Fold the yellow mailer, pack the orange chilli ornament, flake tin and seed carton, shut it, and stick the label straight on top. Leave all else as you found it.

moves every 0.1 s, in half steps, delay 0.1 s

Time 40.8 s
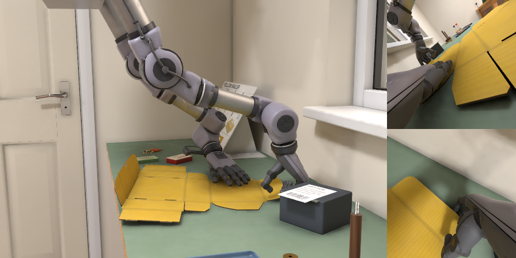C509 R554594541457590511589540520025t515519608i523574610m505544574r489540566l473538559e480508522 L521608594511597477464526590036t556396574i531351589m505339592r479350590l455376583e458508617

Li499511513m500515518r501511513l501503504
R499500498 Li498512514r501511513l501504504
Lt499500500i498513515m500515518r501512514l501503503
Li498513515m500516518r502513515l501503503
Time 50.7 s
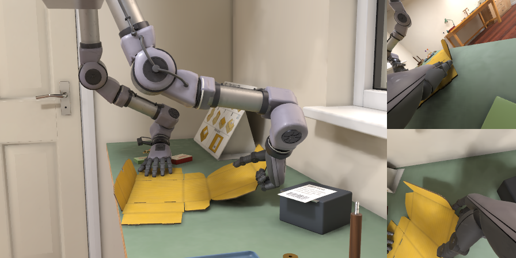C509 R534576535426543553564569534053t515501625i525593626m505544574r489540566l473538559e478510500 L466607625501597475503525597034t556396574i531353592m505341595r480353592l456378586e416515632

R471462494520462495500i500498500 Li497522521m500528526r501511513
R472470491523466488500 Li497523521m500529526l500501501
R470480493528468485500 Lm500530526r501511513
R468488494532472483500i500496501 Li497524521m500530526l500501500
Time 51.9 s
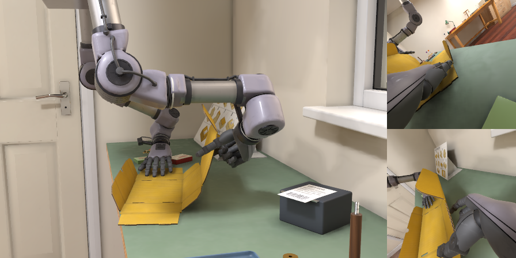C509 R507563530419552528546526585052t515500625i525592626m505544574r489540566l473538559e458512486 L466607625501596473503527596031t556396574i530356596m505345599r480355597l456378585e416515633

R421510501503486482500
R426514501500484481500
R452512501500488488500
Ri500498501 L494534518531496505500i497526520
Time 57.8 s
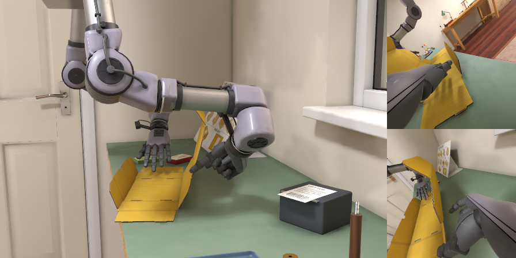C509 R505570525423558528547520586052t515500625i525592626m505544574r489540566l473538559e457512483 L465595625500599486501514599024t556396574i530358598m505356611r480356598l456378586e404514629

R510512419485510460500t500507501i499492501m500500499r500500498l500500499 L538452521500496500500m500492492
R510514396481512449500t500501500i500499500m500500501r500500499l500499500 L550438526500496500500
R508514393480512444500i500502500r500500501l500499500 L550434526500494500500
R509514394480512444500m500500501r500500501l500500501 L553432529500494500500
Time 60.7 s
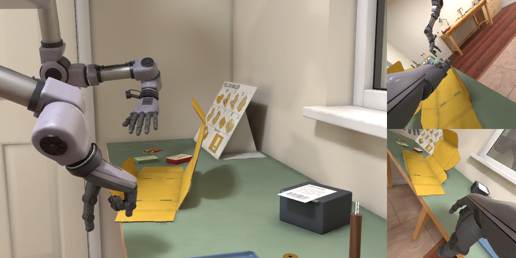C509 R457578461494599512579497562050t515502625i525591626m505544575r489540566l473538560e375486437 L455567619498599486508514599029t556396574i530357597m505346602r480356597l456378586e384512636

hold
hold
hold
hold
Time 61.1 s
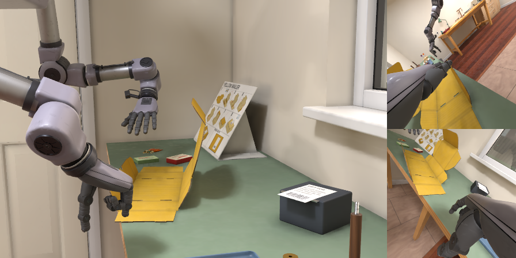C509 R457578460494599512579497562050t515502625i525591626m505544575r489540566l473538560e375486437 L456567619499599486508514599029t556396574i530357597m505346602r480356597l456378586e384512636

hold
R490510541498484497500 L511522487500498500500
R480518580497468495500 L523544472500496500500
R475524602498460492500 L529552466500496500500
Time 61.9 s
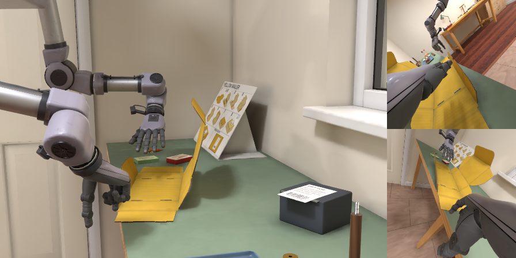C509 R450584486497600508552494585050t515502625i525591626m505544575r489540566l473538560e370500456 L463581609498599486505514599029t556396574i530357597m505346602r480356597l456378586e392515624

R475522602498460492500 L528554465499494498500
R477524601498460492500 L528552465499494498500
R477522593497464495500 L525548468
R485512560499476498500 L517530478502498499500
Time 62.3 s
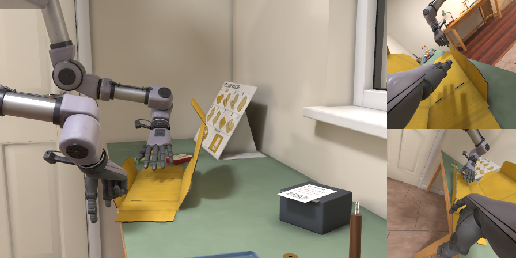C509 R445589507501600505525495597050t515502625i525591626m505544575r489540566l473538560e369509479 L468593602499599486501514599029t556396574i530357597m505346602r480356597l456378586e401515617

R494504520
R499502498500498500500
hold
hold
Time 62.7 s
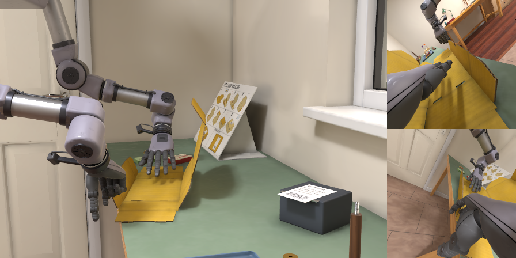C509 R444590512501600505518495598050t515502625i525591626m505544575r489540566l473538560e369511488 L470595600500599486501514599029t556396574i530357597m505346602r480356597l456378586e404515615

hold
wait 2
R500498500
hold
hold
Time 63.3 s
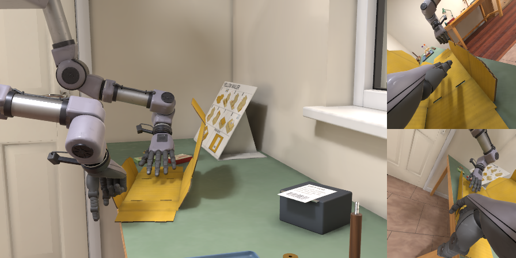C509 R444590512501600505518495598050t515502625i525591626m505544575r489540566l473538560e369511488 L470595600500599486501514599029t556396574i530357597m505346602r480356597l456378586e404515615

hold
L501524483
L501546467
L500552469
L498544489500500500500
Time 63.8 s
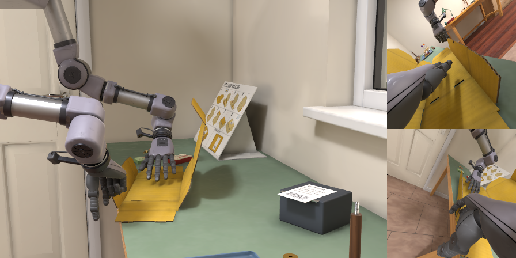C509 R444590512501600505518495598050t515502625i525591626m505544575r489540566l473538560e369511488 L470600597500599486501514599029t556396574i530357597m505346602r480356597l456378586e407514613

L500538507
L498538513
L497532511i500501502r500501502
Lm500509511
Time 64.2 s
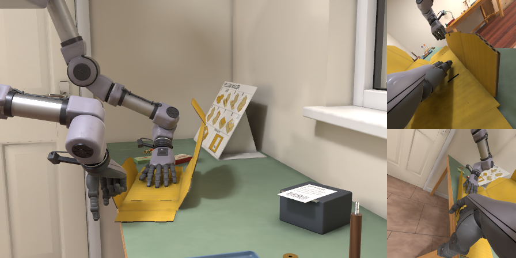C509 R444590512501600505518495598050t515502625i525591626m505544575r489540566l473538560e369511488 L470606596501598482501518598035t556396574i531352590m505340593r479351591l456378586e414512614

Li499505507m500511514r501505507l500501500
Li499506509m500513516r501507509l500501501
R503500501 Li499507510r501508510
R513500511500504500500 Li499508511m500514517r501508510
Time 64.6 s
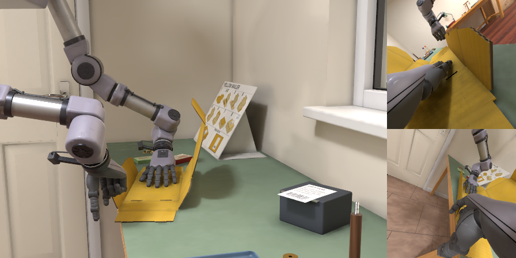C509 R444590512501600505518495598050t515502625i525591626m505544575r489540566l473538560e369511488 L470607596501598480502520598036t556396574i531351589m505339592r479350590l456377584e416511615

R529500520500506500500 Li498512514m500515518r501508510l500501502
R545498520502508499500 Li498512514m500516519r501509511
R556494511503508501500 Li498513514m500517519r501510512l500501501
R557494513503508501500 Li498513514r501511512l500499499
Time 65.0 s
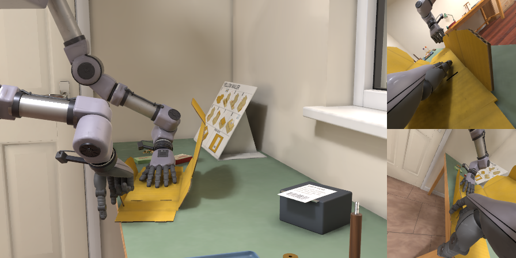C509 R450590515502600506521494598050t515502625i524591626m505544575r489540566l473538560e373513491 L470607596501598479502521598034t556396574i531352592m505341594r479351592l456378585e416511615

R552494525506506499500 Lm500515517r501511513
R537490538510506497500 Lm500516517r501512513
R524484548514506496500 Li498512513m500517518r501512513l500498497
R507486554516506495500 Li498513513m500519519r502513513
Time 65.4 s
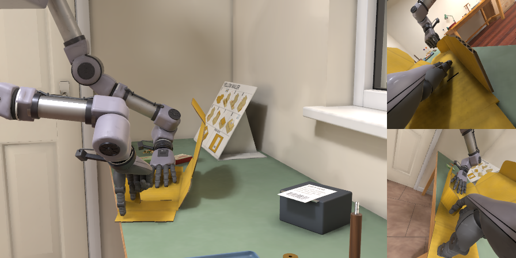C509 R460589519503600510526490596050t515502625i524590626m505544575r489540566l473538560e381515494 L471606595501598478502522598033t556396574i531354593m505342596r480353595l456377585e416511615

R495490557517504494500 Li498514514
R480494556516502495500 Li498514514m500520519l500499498
R472494554514502496500i500501499 Lm500521519r501512512l500499498
R464496552512502497500 Li498514514m500521519r501512512
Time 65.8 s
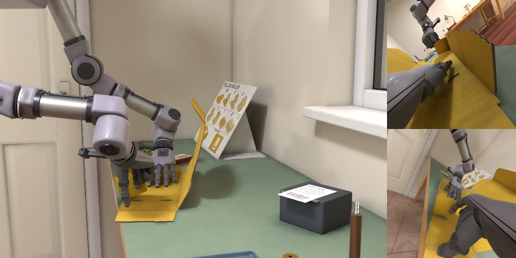C509 R460586530506598520528479594050t515502625i524590626m505544575r489540566l473538560e379515499 L471606595501597477502523597031t556396574i530356595m505344598r480355597l456378586e416511615

R459498548511500498500i500502499 Lm500521519l500499498
R456504539508498498500i500503500 Li498514514m500521519l499498497
R459508529506500499500 Lr501512511
R467510520504500500500 Lm500522520
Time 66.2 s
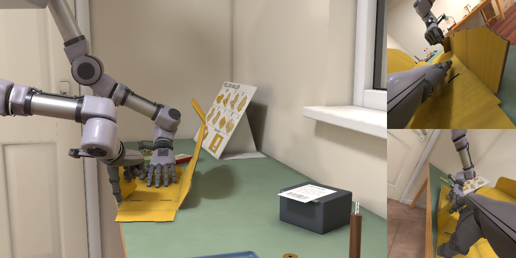C509 R453586540508596527527471592050t515502625i524591625m505544575r489540566l473538560e373513505 L471606595501597477502523597031t556396574i530356596m505345599r480355597l456379587e416511615

R478508511
R490506506 Lm500523520
R497502502 Lm500523520
R518492491498500501500
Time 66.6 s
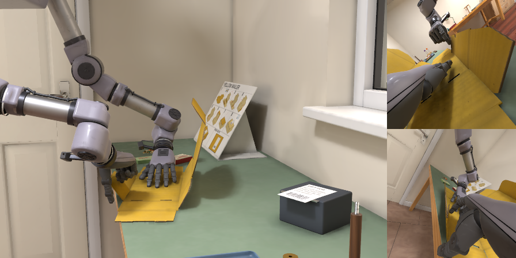C509 R448588542509595529528470591051t515502625i525592625m505544575r489540566l473538560e369512507 L471606595501597477503523597030t556396574i530357597m505345600r480356598l456379587e416511615

R539486479496500500500i500499501 Li498513512m500524521
R549488468494500501500 Lr501511510
R543498463492500502500
R536504455489500504500i500499500 Li498514512m500525521
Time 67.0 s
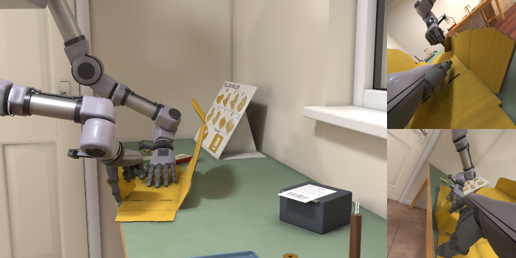C509 R455586538508596527528472592051t515502625i525592626m505544575r489540566l473538560e374513504 L471606595501597477503523597030t556396574i530357597m505345600r480356598l456379587e416511615

R530506449486500504500 Lr501511510
R521506445486498504500
R513506448488498503500 L493528519m500525521
R507504465492498502500 Li498513512
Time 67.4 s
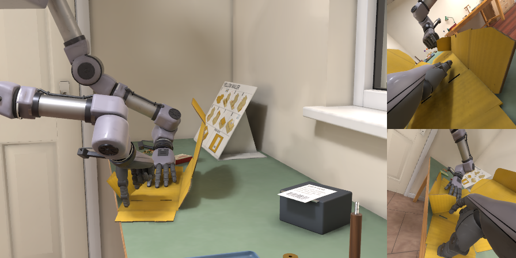C509 R461587527505598518528481594050t515502625i524591626m505544575r489540566l473538560e380515497 L471605594501597476503524597029t556396574i530357597m505346601r480357598l456379587e416511615

Lm500526521r501510510
hold
Li498514513
Lm500526522r501509509
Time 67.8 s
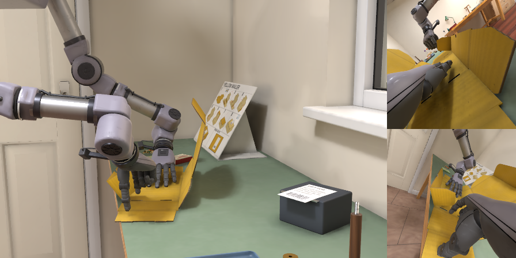C509 R462587522504599515527485595050t515502625i524591626m505544575r489540566l473538560e381515494 L471605594501597476503524597029t556396574i530357597m505346601r480356598l456379587e416511615

Lm500527522
R499500505 Li498513513r501508509
R497500507 Lr501508509
hold
Li498513512m500528522r501511511
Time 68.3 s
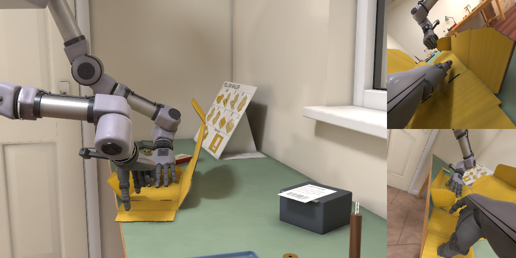C509 R462587523504599515527485595050t515502625i524591626m505544575r489540566l473538560e381515495 L471605595501597476502524597030t556396574i530357597m505346601r480356599l456379587e416511615

Lr502512511
Lr501508508
R510494494498502501500 Lm500528522r501511510
R537474468497506502500 Lr501509508
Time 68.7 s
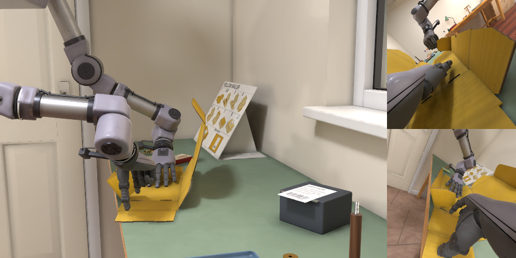C509 R462587523504599515527485595050t515502625i524591626m505544575r489540566l473538560e381515495 L471605594502597476503524597029t556396574i530357598m505346601r480356599l456379587e416511615

R566458446497512502500 Lr501508508
R581454437494514501500 Lr501507506l500499498
R585464447494516501500 Li498512511m500528522l500498497
R592480459493520504500 Lr501506506l500498498
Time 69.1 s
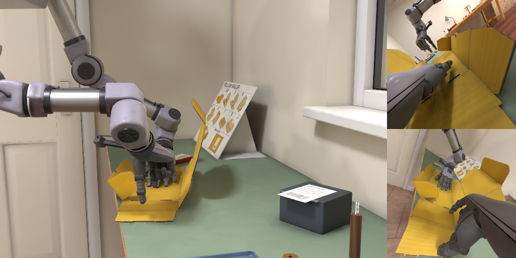C509 R475579512504599511535489593050t515502625i524591626m505544575r489540566l473538560e388515487 L471605594501597476503524597029t556396574i530357598m505346601r480357599l456379587e416511615

R595500475491522505500 Li499511510
R580520501490520503500 Lr501507506l499498497
R555540525492518502500 Lr501506506l500498497
R520562553496512500500 Lm500529523
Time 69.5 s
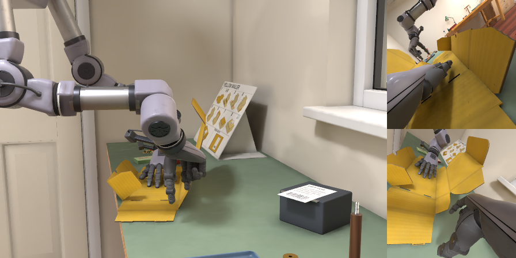C509 R493580507502600505548495587050t515502625i524591626m505544575r489540566l473538560e404515487 L471605594501597476503524597029t556396574i530357597m505346601r480356598l456378585e416511615

R491564559497506499500 Ll500499498
R462542534
R445514503 Lm500530523
R434500495
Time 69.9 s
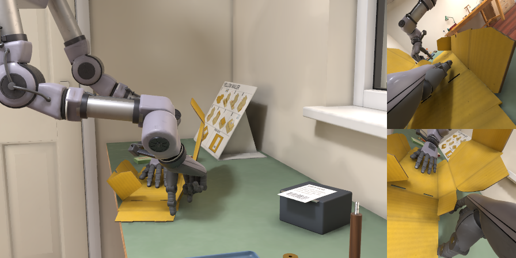C509 R491590515502600503552496585050t515502625i525591626m505544575r489540566l473538560e406516497 L471606595501597477503523597030t556396574i530357597m505345601r480356598l456379587e416511615

R436498506502500499500
R439498518503500498500
R445496529506500494500 Lr501506506
R458490542509500488500i500500499
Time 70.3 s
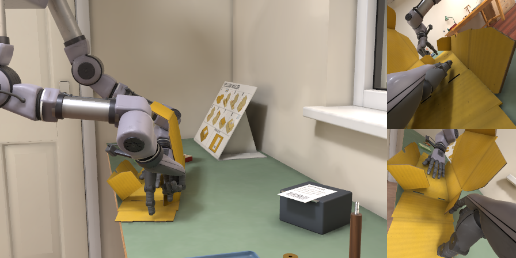C509 R479589516503600504552495585050t515502625i525591626m505544575r489540566l473538560e392516496 L471606595501597476502524597030t556396574i530357597m505346601r480356598l456379587e416511615

R474488550513500483500
R493490558514502480500i500500499
R509494558510502478500
R519494559507502477500i500501500 Li499511511
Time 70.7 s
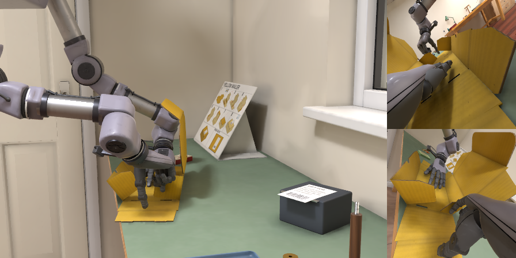C509 R475587526516598512552482584050t515502625i524590625m505544575r489540566l473538560e383515501 L471606595501597476502524597030t556396574i530357597m505346601r480356598l456379587e416511615

R525496557504504476500
R532496553504506479500 Lr501506507
R534498549503508482500i500502500
R535504539505510485500i500503500 Lr501505506
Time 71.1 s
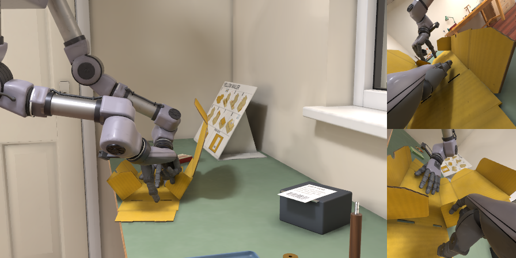C509 R482586537531594514551471581049t515502625i524589625m505544575r489540566l473538560e383515510 L471606595501597476502523597030t556396574i530357597m505346601r480356598l456379587e416511615

R533510531506510487500
R525512518505506492500
R515510510502504496500 Lr501505505
Ri500502501
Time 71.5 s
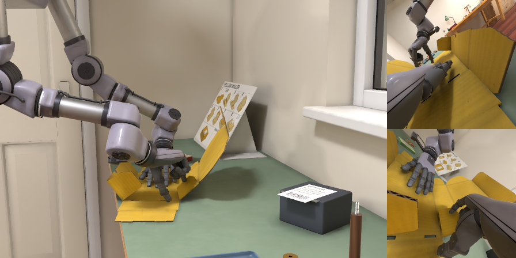C509 R488587542539591515553465577050t515502625i525591625m505544575r489540566l473538560e387515514 L471606595501597477502523597030t556396574i530357597m505346601r480355598l456379587e416511615

R492500498498498501500
R474490488497494507500
R459486475496490512500i500499500
R458492465495490515500
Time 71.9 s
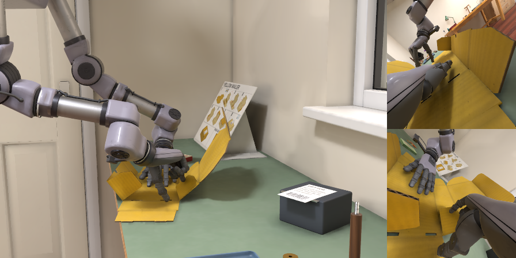C509 R485586541536592515552467579051t515502625i525593626m505544575r489540566l473538560e386514513 L471606595501597477502523597030t556396574i530357597m505346601r480356598l456379587e416511615

R461500458495492519500
R468506454496494521500i500499500
R472506449496494524500
R479506445496496524500
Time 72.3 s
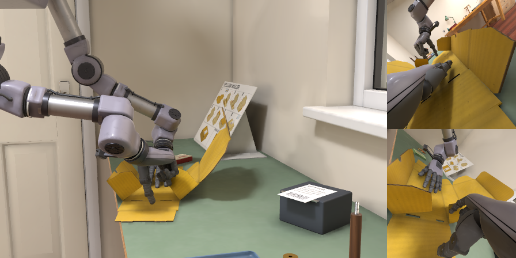C509 R478586531523596513551476583051t515502625i525591626m505544575r489540566l473538560e382515507 L471606595501597477502523597030t556396574i530357597m505346601r480356598l456379587e416511615

R485506453495498519500
R491504470
hold
R498502504
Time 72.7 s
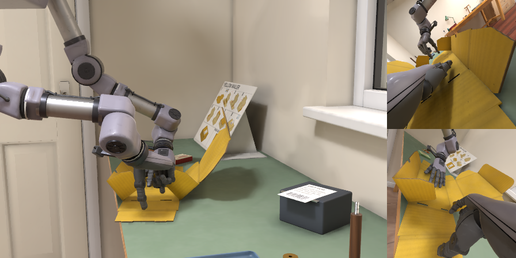C509 R475587523513599511552484584050t515502625i525591626m505544575r489540566l473538560e383515499 L471606595501597476502523597030t556396574i530357597m505346601r480356598l456379587e416511615

Lr501504505
hold
R495488499506504506500t500495500i500504500
R481460493523514519500t500492500i501508500
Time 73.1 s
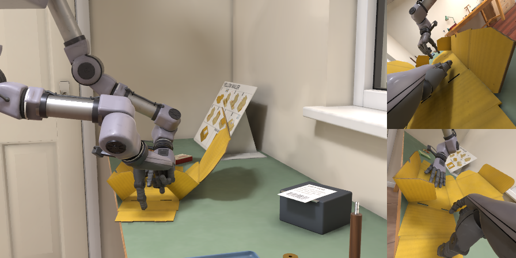C509 R474587523512599511552484584051t515502625i525591626m505544575r489540566l473538560e383515499 L471606595501597477502523597030t556396574i530357597m505345600r480355598l456379587e416511615

R476444491538522528500t500489499i501511499 Lr501505505
R487454498544526534500t500490498i501509498 Lr501505505
R502470511548528537500
R509480515547528535500 Lr501504504
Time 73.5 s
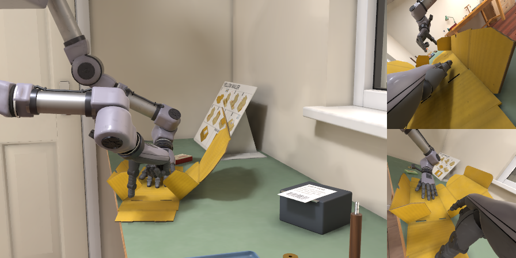C509 R471577523496594535568477569068t515490623i526603625m505544575r489540566l473538560e381514490 L471606595501597477502523597030t556396574i530357597m505345600r480355598l456379587e416511615

R508482516547528535500
R509484518544528534500
R509486518545528536500
R510488520547530535500
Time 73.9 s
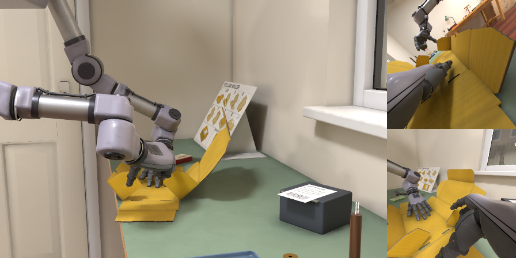C509 R473573527485574565586477545071t515488623i526604624m505544575r489540566l473538560e384514483 L471606595501597477502523597030t556396574i530357597m505345600r480355597l456379587e416511615

R512492521546528533500
R514496524546528533500 Li498512511
R516498526544528534500
R515502528545528536500
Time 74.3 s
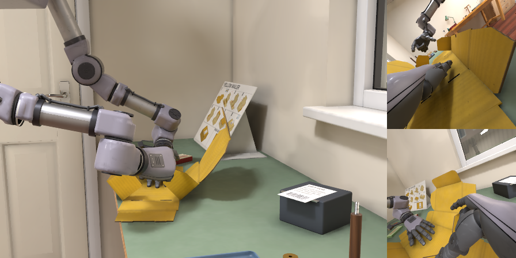C509 R476570532486545588597489521071t515488623i526604624m505544575r489540566l473538560e387514481 L471606595501597477502523597030t556396574i530357597m505345600r480355597l456379587e416511615

R516504530544528534500 Lr501504505
R519504531544528534500
R515504528539524530500 Lr501504505
R509504518522514517500
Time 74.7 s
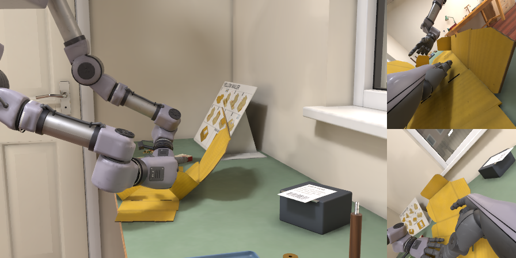C509 R480569538498513599599510501071t515488623i526604624m505544575r489540566l473538560e390515485 L471606595501597477502523597030t556396574i530357597m505345600r480355598l456379587e416511615

Lr501504504
hold
hold
R499500503500500500500 Lr501504504
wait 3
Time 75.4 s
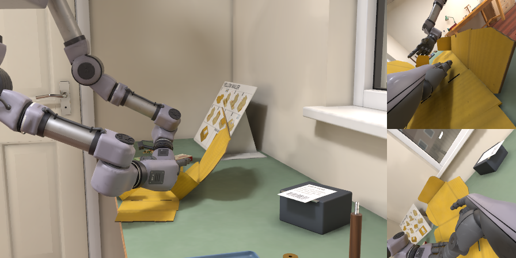C509 R481569539501507600599515498071t515488623i526604624m505544575r489540566l473538560e391515487 L471606595501597477502523597030t556396574i530357597m505345600r480355597l456379587e416511615

hold
hold
Li498512512
hold
Lr501504505
Lr501504505
Lr501504505
hold
hold
Lr501504504
hold
hold
Lr501504504
Lr501504504
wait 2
Lr501504505
Lr501504505
Lr501504505
R498510504499500503500
R496526509501500509500 Ll500499498
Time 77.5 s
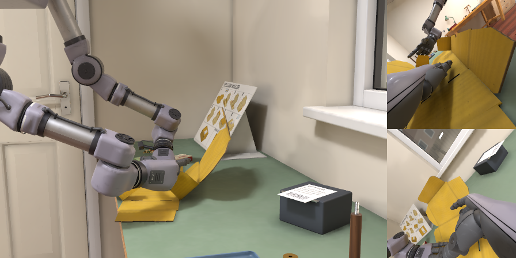C509 R481570539501507600599515498071t515488623i526604624m505544575r489540566l473538560e391515487 L471606595501597477502523597030t556396574i530357597m505345600r480355598l456379587e416511615

R493532511501500513500 Ll500498497
R488526507500500512500 Ll500498498
R479516503500500507500 Li498513512
R469506502 Ll499498497
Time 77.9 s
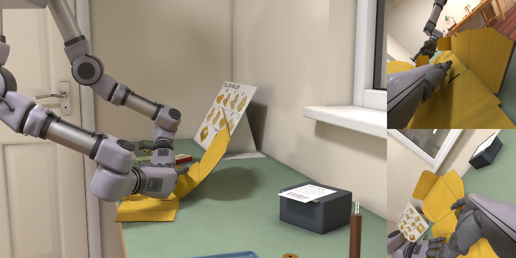C509 R479575541501507600598522498071t515488623i526604624m505544575r489540566l473538560e393516489 L471606595501597477502523597030t556396574i530357597m505345600r480355598l456378586e416511615

R460502503 Lr501504504l500498497
R455504504 Lr501504504
R458506504501500506500 Lr501504504l500499498
R460508503501500509500 Lr501504504
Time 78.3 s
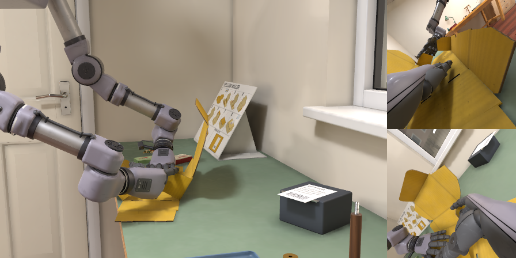C509 R472575541501507600597522498071t515488623i526604624m505544575r489540566l473538560e387515489 L471606595501597476502523597030t556396574i530357597m505346601r480355598l456378586e416511615

R466510502t501502501i500498501 Lr501504504
R478514502500500496500t500501500i500499500 Lr501504504
R489514502500500488500t500503501i499497501
R497512502499500487500i500497501 Lr501504505
